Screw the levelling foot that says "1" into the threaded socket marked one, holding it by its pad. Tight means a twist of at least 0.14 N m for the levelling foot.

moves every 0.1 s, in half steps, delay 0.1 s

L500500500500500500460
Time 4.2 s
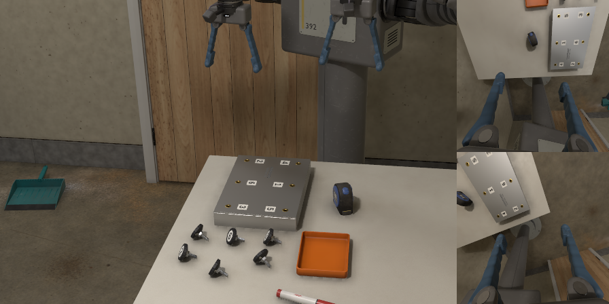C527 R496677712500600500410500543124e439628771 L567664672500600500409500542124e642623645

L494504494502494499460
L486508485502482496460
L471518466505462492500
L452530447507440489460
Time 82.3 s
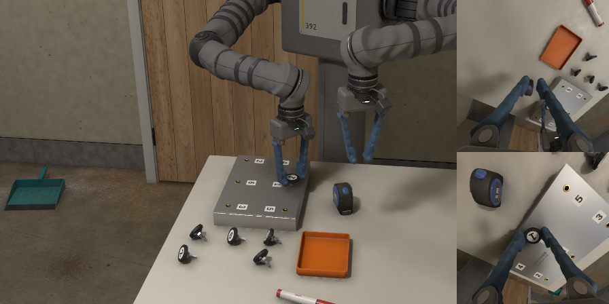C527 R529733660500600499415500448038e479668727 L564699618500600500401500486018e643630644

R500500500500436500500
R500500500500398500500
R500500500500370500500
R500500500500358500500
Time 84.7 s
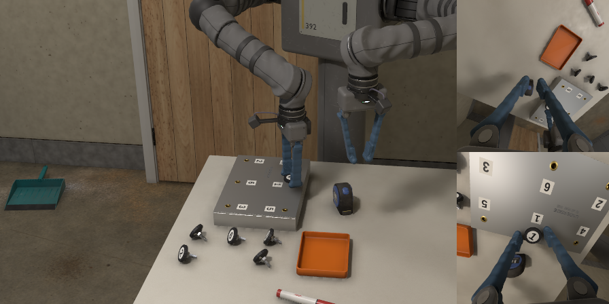C527 R529733660499600500468500595049e481640722 L564699618500600500401500486018e643630644

R500500500500350500500
R499500498500358500500
R500500500500396500500
R499500498500440500500
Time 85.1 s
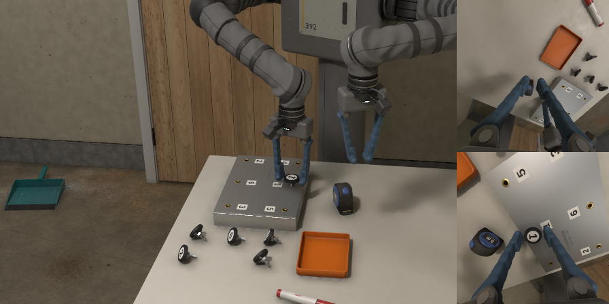C527 R529733660500600499410500543049e481638722 L564699618500600500401500486018e643630644

R500500500
hold
hold
hold
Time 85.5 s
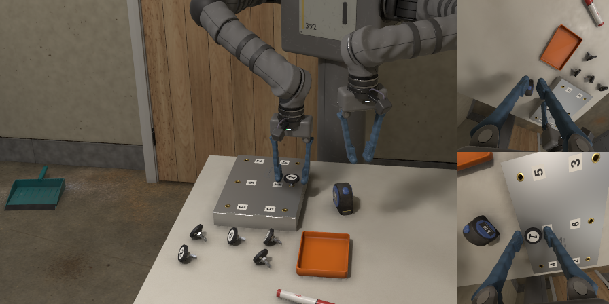C527 R529733660500600499404500526049e481638722 L564699618500600500401500486018e643630644

R500500500500510500482
R500500500500526500500
R500500500500564500500
R498500501500602500500
R498500501500630500500
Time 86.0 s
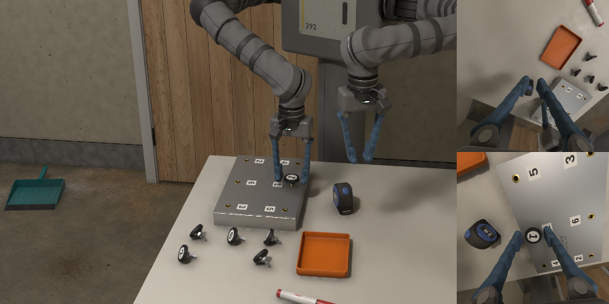C527 R529733660500600499408500539049e481638722 L564699618500600500401500486018e643630644

R500500500500642500500
R500500500500646500500e494522501
R500500500500648500500
R500500500500650500490
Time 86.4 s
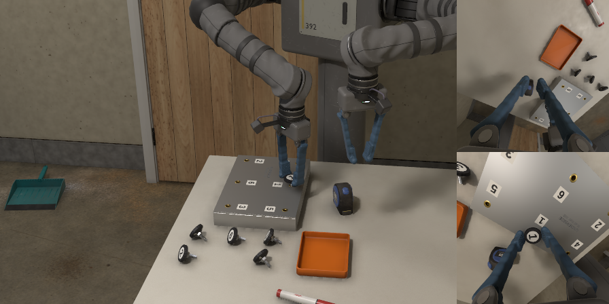C527 R529733660499600500457500591038e481640722 L564699618500600500401500486018e643630644

R500500500500650500500
R500500500500650500500
R500500500500650500500
R500500500499650498500
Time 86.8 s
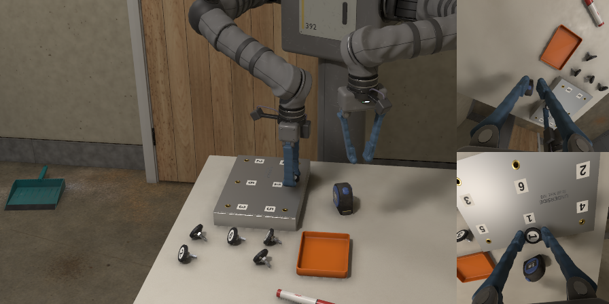C527 R529733660499600501537500593038e480643722 L564699618500600500401500486018e643630644

R500500500499650498500
R500500500500650500500
R500500500500650500500e492534507
R500500500500650500500
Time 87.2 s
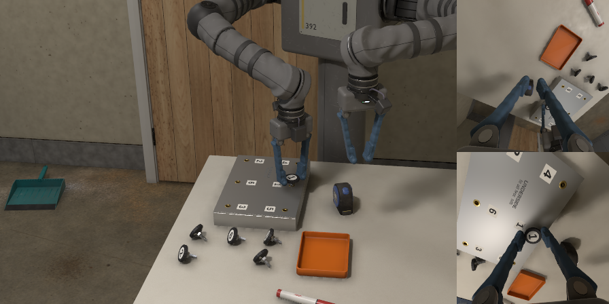C527 R529733660500600501594500535038e479647723 L564699618500600500401500486018e643630644

R500500500500650500500
R500500500500650500500
R500500500500650500500
R500500500500650500500
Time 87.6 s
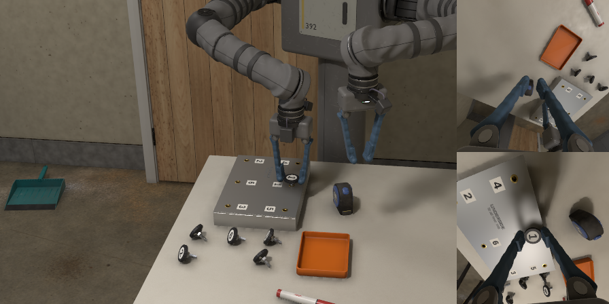C527 R529733660500600500589500455038e478652724 L564699618500600500401500486018e643630644

R500500500500650500500
R500500500500650500500
R500500500500650500500
R500500500500650500500
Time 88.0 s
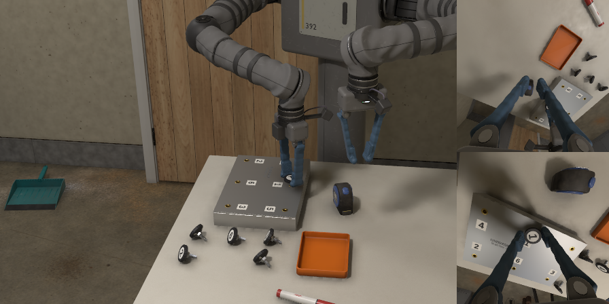C527 R529733660500600500528500404038e477657725 L564699618500600500401500486018e643630644

R500500500500650500500e503546510
R500500500500650500500
R500500500500644500500
R500500500499604498500
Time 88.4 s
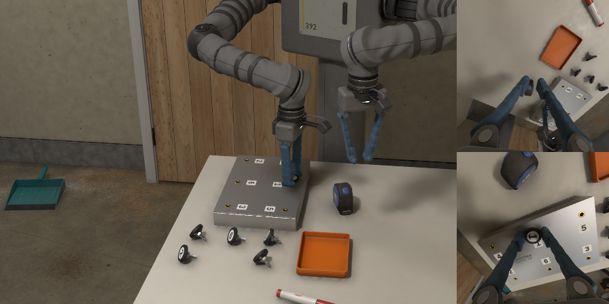C527 R529733660500600500448500414038e478664726 L564699618500600500401500486018e643630644

R500500500499560498500
hold
hold
hold
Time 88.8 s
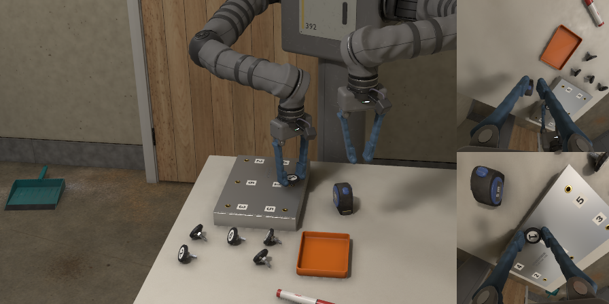C527 R529733660500600499416500446038e479667727 L564699618500600500401500486018e643630644

hold
R500500500500490500511
R500500500500476500500
R500500500500438500500
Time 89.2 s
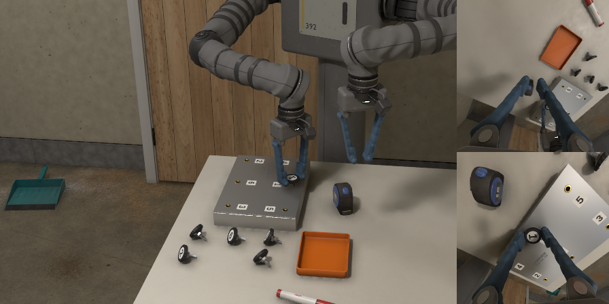C527 R529733660500600499417500445040e479667727 L564699618500600500401500486018e643630644

R500500500500402500500
R498500501500374500500
R500500500500362500500
R500500500500358500500
